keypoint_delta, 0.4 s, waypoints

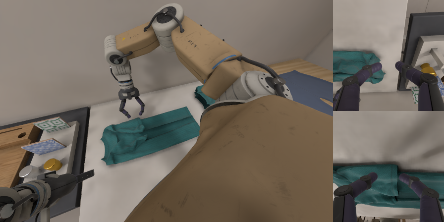R -165 450 361, 7 95 -30, 94 3 34, 41, tips 0 -29 146, 0 29 147. L -271 401 69, -14 91 39, -94 0 -34, 24, tips 0 21 146, 0 -20 146. Base. Head -54 49. Camera 497, 0 76 65, 100 0 0

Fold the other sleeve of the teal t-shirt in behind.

R496505500507500499507498499t500500500i500500500 L494501490496501497505501500t500500500i500500500 B500500500
